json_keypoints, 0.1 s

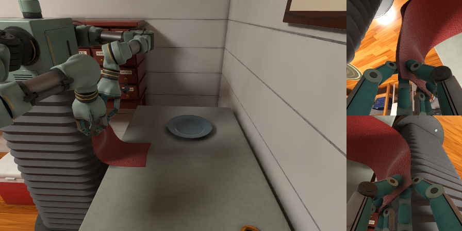R 295 -258 141, -18 28 -94, -98 2 19, 0, tips 0 -11 148, 5 4 148, -5 5 148. L 298 -169 140, -21 -30 -93, 98 -8 -19, 0, tips 0 11 148, 4 -5 148, -5 -3 148. Camera 584 -812 500, -3 88 -47, 100 4 1
{"right": {"points": [315.7, -291.7, 254.5, 304.4, -257.9, 139.5, 284.8, -257.5, 143.3], "thumb": [0.0, -10.5, 148.1], "index": [4.6, 4.4, 148.0], "middle": [-5.0, 4.6, 148.5]}, "left": {"points": [323.2, -133.7, 252.2, 307.9, -170.1, 138.5, 288.3, -168.6, 142.3], "thumb": [0.0, 10.5, 147.9], "index": [4.4, -4.7, 147.6], "middle": [-4.9, -3.3, 148.1]}}

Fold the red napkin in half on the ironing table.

{"right": {"points": [315.2, -292.2, 247.8, 324.1, -258.4, 128.7, 261.4, -257.7, 141.4], "thumb": [0.0, 21.4, 126.6], "index": [-29.2, -16.8, 114.2], "middle": [30.2, -17.1, 114.1]}, "left": {"points": [322.5, -134.4, 246.2, 327.0, -172.0, 128.1, 266.2, -167.1, 140.7], "thumb": [0.0, -20.4, 126.2], "index": [-28.6, 16.9, 114.3], "middle": [29.9, 17.1, 113.7]}}
